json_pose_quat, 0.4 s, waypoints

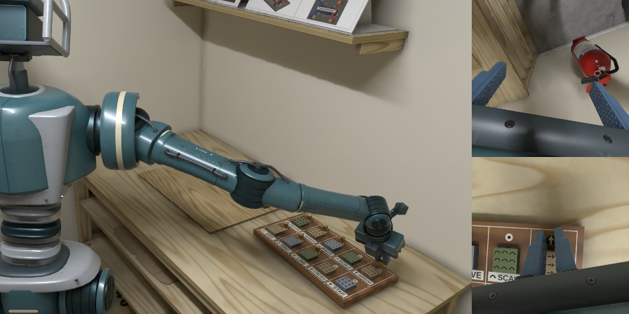R 11 -870 942, 35 -36 -87, -71 -71 0, 12. L 316 156 1373, 0 0 -100, 0 100 0, 110. Base. Camera -1032 -379 1688, 91 -8 -41, -7 -100 5
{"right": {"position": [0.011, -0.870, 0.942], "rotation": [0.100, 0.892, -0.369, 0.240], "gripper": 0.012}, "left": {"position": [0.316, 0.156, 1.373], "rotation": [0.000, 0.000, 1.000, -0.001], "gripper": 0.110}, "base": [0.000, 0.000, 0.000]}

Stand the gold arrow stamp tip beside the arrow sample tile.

{"right": {"position": [0.011, -0.870, 0.937], "gripper": 0.007}}
